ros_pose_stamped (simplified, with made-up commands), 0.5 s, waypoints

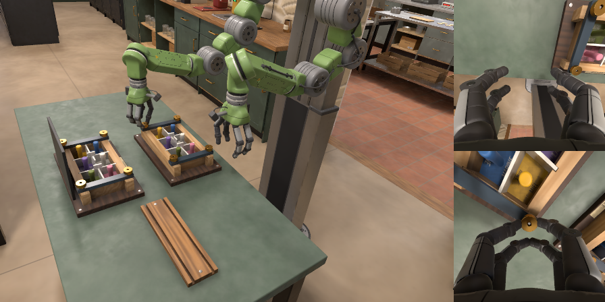R 576 -195 86, 0 0 -100, 82 57 0, 19, tips 16 -18 146, 18 18 146, -18 5 142, -18 -5 142. L 440 199 167, 0 0 -100, 3 -100 0, 69, tips 18 43 147, 18 -43 146, -18 -42 146, -18 42 147. Base. Camera 965 850 697, -51 -66 -55, -82 57 9
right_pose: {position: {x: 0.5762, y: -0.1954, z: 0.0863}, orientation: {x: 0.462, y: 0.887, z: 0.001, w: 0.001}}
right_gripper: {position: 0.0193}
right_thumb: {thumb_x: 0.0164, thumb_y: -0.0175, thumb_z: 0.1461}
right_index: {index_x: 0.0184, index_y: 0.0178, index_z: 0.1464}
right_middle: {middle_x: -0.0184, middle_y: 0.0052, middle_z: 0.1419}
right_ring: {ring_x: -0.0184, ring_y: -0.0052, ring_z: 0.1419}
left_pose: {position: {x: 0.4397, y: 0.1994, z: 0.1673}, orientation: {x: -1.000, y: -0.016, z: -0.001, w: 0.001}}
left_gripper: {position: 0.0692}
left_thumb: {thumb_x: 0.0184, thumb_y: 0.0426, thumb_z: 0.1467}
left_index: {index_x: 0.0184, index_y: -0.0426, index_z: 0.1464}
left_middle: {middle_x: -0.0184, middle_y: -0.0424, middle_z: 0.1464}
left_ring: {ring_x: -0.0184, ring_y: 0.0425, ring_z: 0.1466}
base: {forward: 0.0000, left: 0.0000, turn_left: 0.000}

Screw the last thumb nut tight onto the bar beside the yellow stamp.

right_pose: {position: {x: 0.5740, y: -0.1969, z: 0.0867}, orientation: {x: 0.527, y: 0.850, z: 0.001, w: 0.000}}
right_gripper: {position: 0.0049}
right_thumb: {thumb_x: 0.0191, thumb_y: -0.0008, thumb_z: 0.1394}
right_index: {index_x: 0.0164, index_y: -0.0057, index_z: 0.1358}
right_middle: {middle_x: -0.0184, middle_y: -0.0045, middle_z: 0.1373}
right_ring: {ring_x: -0.0184, ring_y: 0.0045, ring_z: 0.1373}
left_pose: {position: {x: 0.4398, y: 0.1992, z: 0.1672}, orientation: {x: -1.000, y: -0.016, z: -0.001, w: 0.001}}
left_gripper: {position: 0.0697}
left_thumb: {thumb_x: 0.0184, thumb_y: 0.0427, thumb_z: 0.1467}
left_index: {index_x: 0.0184, index_y: -0.0430, index_z: 0.1465}
left_middle: {middle_x: -0.0184, middle_y: -0.0427, middle_z: 0.1464}
left_ring: {ring_x: -0.0184, ring_y: 0.0428, ring_z: 0.1466}
base: {forward: -0.0001, left: -0.0001, turn_left: 0.000}
